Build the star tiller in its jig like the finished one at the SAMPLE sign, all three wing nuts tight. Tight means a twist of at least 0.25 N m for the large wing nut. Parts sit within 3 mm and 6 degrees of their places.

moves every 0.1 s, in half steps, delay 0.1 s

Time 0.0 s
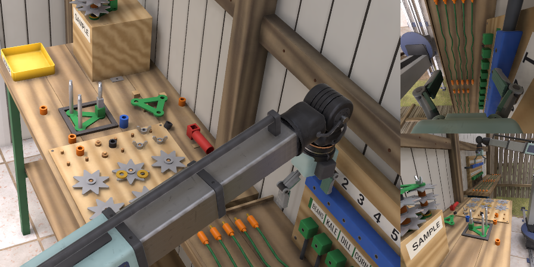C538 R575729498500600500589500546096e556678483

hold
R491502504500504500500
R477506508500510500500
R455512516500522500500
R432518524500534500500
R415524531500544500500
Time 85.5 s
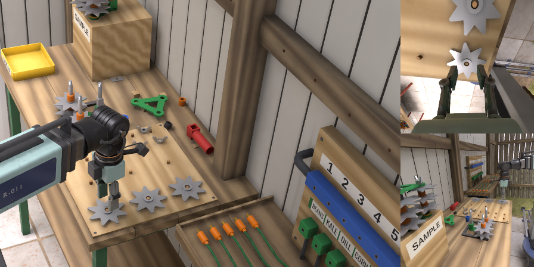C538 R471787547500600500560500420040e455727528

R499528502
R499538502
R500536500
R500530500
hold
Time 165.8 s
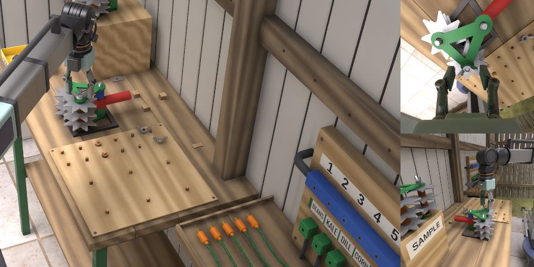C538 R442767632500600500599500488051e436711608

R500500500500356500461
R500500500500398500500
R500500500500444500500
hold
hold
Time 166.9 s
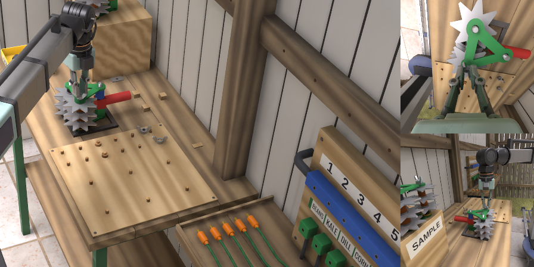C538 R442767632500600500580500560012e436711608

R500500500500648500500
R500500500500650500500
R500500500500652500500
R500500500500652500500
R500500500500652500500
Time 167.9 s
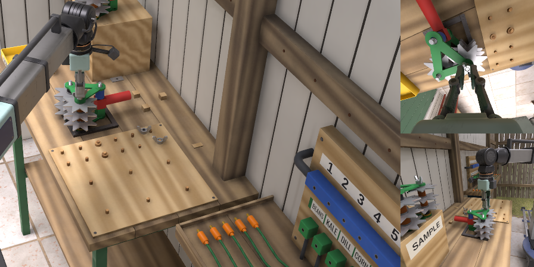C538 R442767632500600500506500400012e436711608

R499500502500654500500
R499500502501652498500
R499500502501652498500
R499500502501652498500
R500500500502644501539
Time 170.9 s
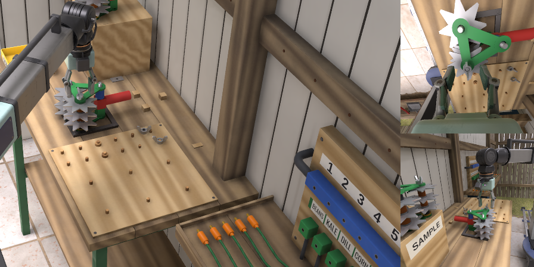C538 R442767632500600500588500548051e436711608

R500500500500344500500
R500500500500346500500
R500500500500346500500
R500500500500346500500
R500500500500344500500
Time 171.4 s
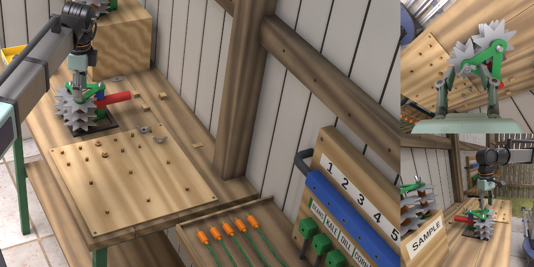C538 R442767632500600500495500600051e436711608

R500500500500344500500
R500500500500352500461
R500500500500394500500
hold
hold
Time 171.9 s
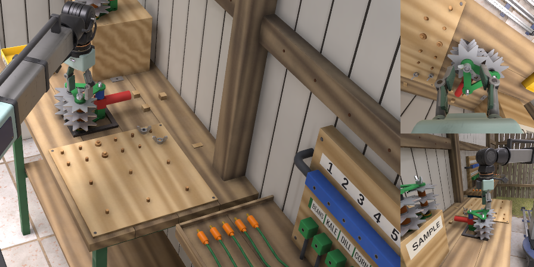C538 R442767632500600500414500551047e436711608

hold
hold
R500500500500500500500
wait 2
R500500500500550500500
R500500500500600500500
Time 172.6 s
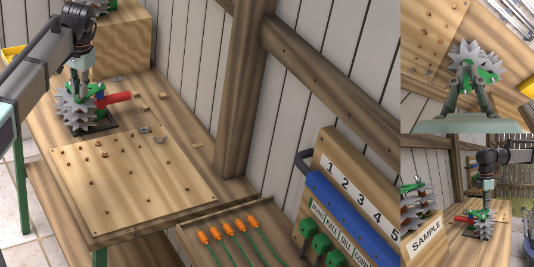C538 R442767632500600500412500548012e436711608

R500500500500638500500
R500500500500650500500
R500500500500654500500
R500500500500656500500
R500500500500656500500
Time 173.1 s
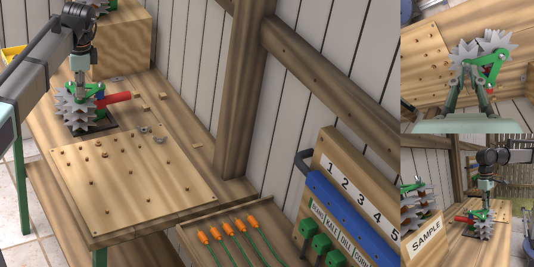C538 R442767632500600500490500600013e436711608

R499500502500656500500
R499500502500656500500
R499500502500656500500
R499500502500656500500
R499500502500656500500
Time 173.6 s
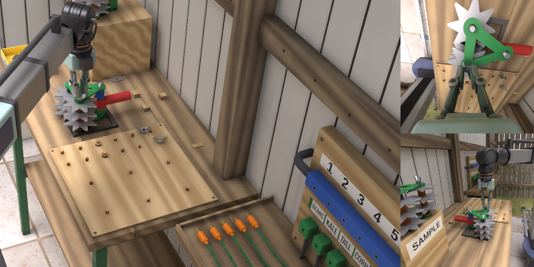C538 R442767632500600500586500551013e436711608

R500502500500656500500
R500502500500656500500
R500502500500656500500
R500502500500656500500
R500500500500656500500
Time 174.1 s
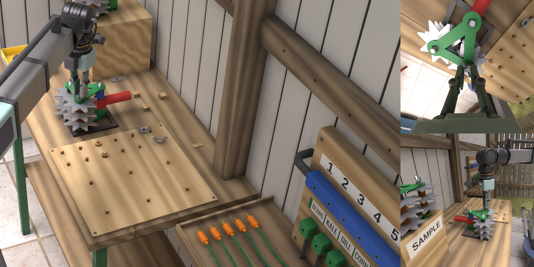C538 R442767632500600500583500445013e436711608

R500500500500654500500
R500500500500654500500
R500500500500656500500
R500500500500656500500
R499500502500656500500
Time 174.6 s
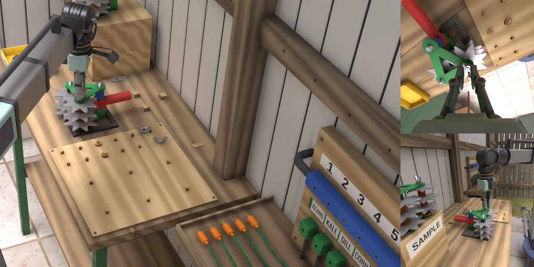C538 R442768632500600500487500401013e436712608

R499500502500656500500
R499500502500656500500
R499500502500656500500
R499500502500648500538
R500500500501606498500
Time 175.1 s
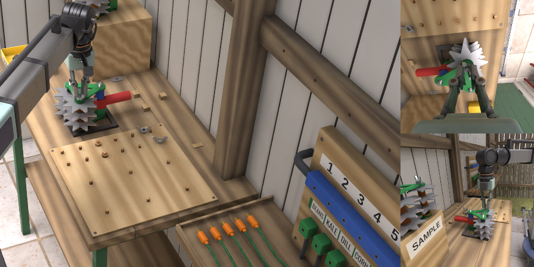C538 R442768632500600500405500469013e436712608

hold
R500500500500520500500
hold
hold
R500500500500492500500
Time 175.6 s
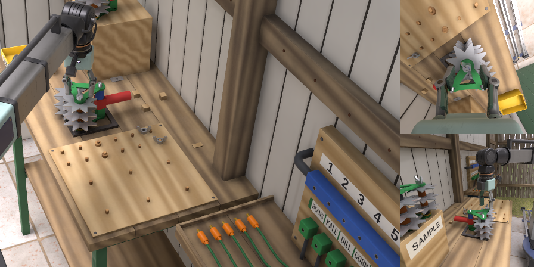C538 R442768632500600500400500504051e436712608

R500500500500450500500
R500500500500402500500
R500500500500366500500
R500500500500350500500
R500500500500346500500
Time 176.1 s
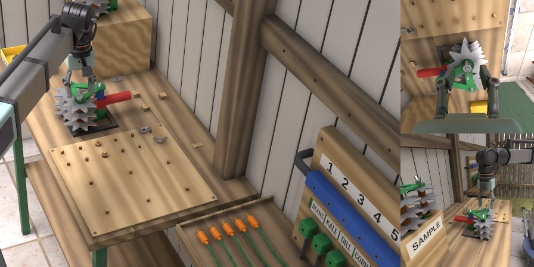C538 R442768632500600500412500452051e436712608

R500500500500344500500
R500500500500344500500
R500500500500344500500
R500500500500346500500
R500500500500346500500
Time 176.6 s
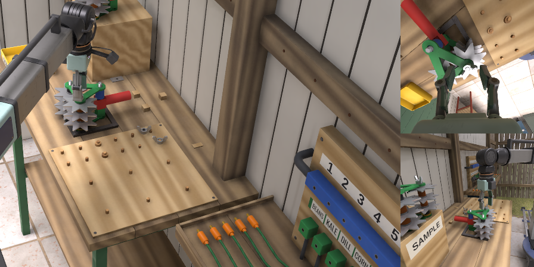C538 R442768632500600500505500400051e436712608

R500500500500346500500
R500500500500344500500
R500500500500344500500
R500500500500344500500
R500500500500344500500
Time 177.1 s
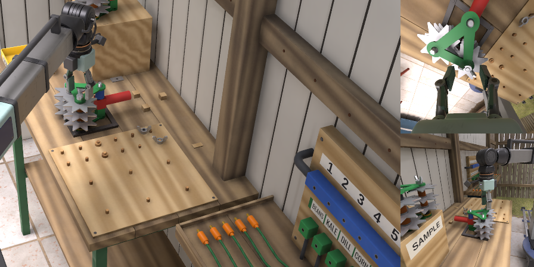C538 R442768632500600500592500461051e436712608

R500500500500344500500
R500500500500346500500
R500500500498346499500
R500500500500346500500
R500500500500344500500
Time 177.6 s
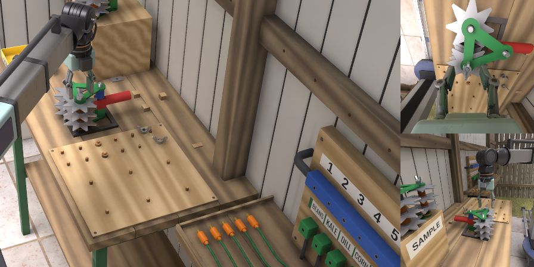C538 R442768632500600500575500566051e436712608

R500500500500344500500
R500500500500344500500
R500500500500344500500
R500500500500344500500
R500500500500346500500
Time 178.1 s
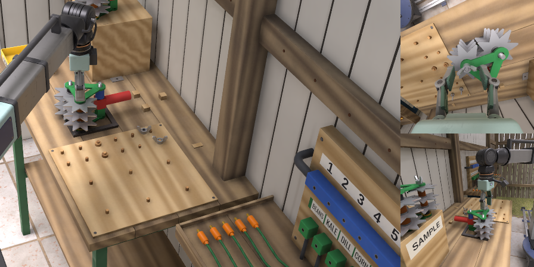C538 R442768632500600500472500596051e436712608

R500500500500354500461
R500500500500394500500
hold
hold
hold
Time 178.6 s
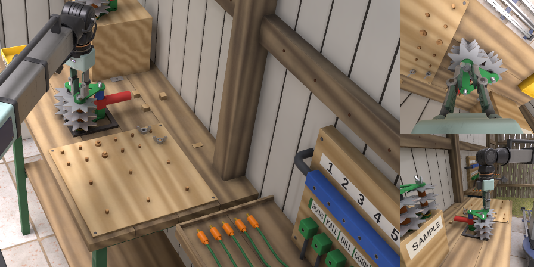C538 R442768632500600500412500547012e436712608

hold
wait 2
R500500500500550500500
R500500500500600500500
R500500500500638500500
R500500500500650500500
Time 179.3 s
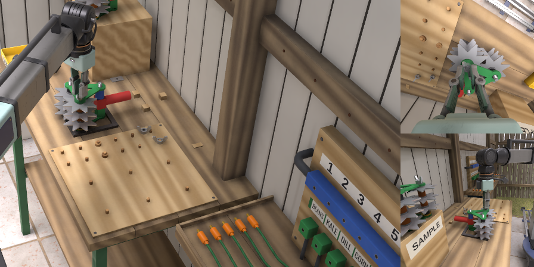C538 R442768632500600500424500565012e436712608

R500500500500654500500
R500500500500656500500
R500500500500656500500
R500500500500656500500
R499500502500656500500
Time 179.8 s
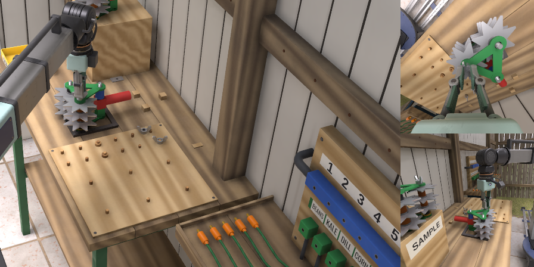C538 R443768632500600500524500597012e436712608

R499500502500656500500
R499500502500656500500
R499500502500656500500
R499500502500656500500
R500500500500656500500
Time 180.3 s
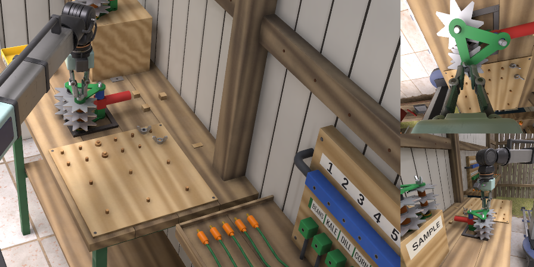C538 R442768632500600500598500520012e436712608

R500500500500654500500
R500500500500654500500
R500500500500656500500
R500500500500656500500
R500500500500656500500
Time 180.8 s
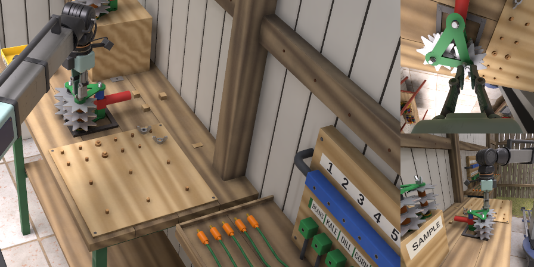C538 R442768632500600500561500421012e436712608

R500500500500656500500
R500500500500656500500
R500500500500656500500
R499500502500656500500
R499500502500656500500
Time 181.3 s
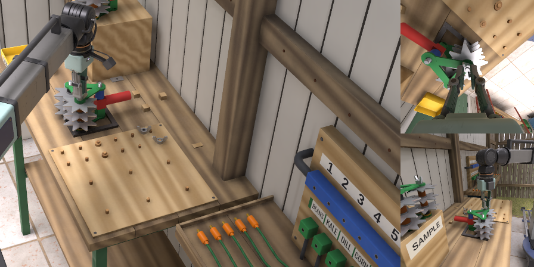C538 R442768632500600500454500411012e436712608

R499500502500656500500
R499500502500646500539
R502500501500606500500
hold
hold
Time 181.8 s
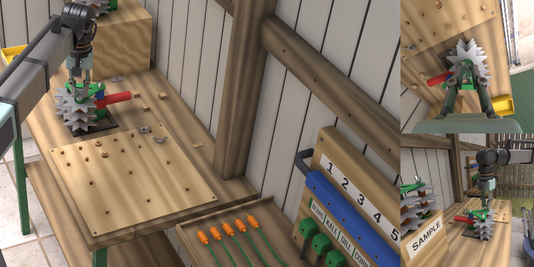C538 R442768632500600500400500495028e436712608

hold
hold
R498500499500492500500
R498500499500450500500
R500500500500402500500
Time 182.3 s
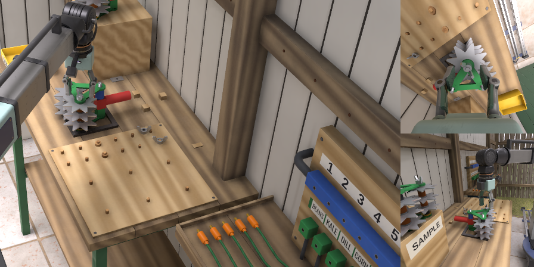C538 R442768632500600500400500503051e436712608

R500500500500366500500
R500500500500352500500
R500500500500346500500
R500500500500344500500
R500500500500344500500
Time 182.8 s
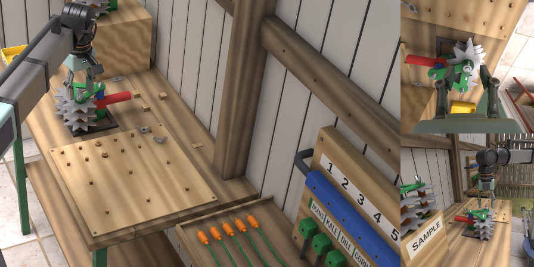C538 R442768632500600500433500426051e436712608

R500500500500344500500
R500500500500346500500
R500502500500346500500
R500502500500346500500
R500502500500344500500
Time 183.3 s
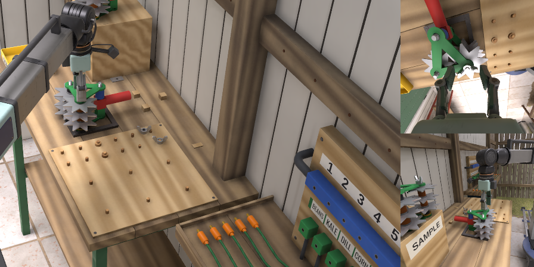C538 R442768632500600500538500407051e436712608

R500500500500344500500
R500500500500344500500
R500500500500344500500
R500500500500344500500
R500500500500346500500
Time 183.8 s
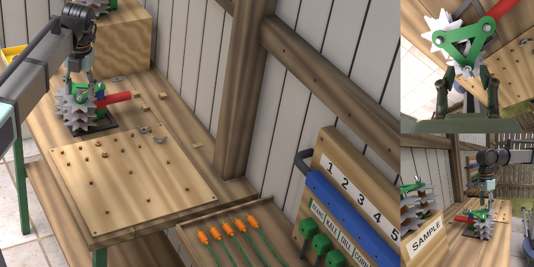C538 R442768632500600500600500494051e436712608

R500500500500346500500
R500502500500346500500
R500502500500344500500
R500502500500344500500
R500500500500344500500
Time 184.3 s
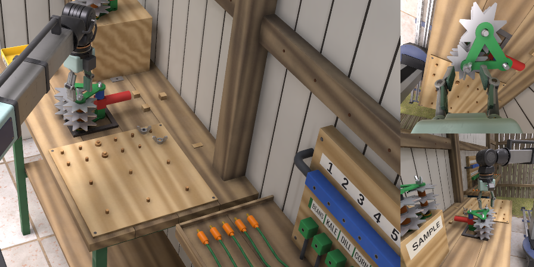C538 R442768632500600500549500587051e436712608

R500500500501344498500
R500500500501344498500
R500500500500346500500
R500500500500354500472
R500500500500396500500
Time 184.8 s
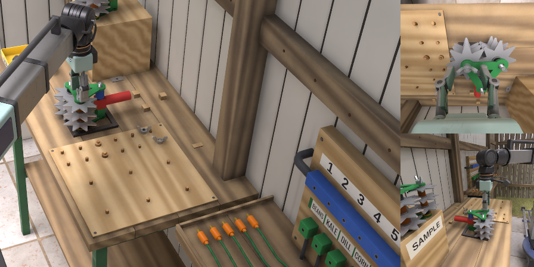C538 R442768632500600500442500581051e436712608

R500500500500442500500
hold
hold
hold
hold
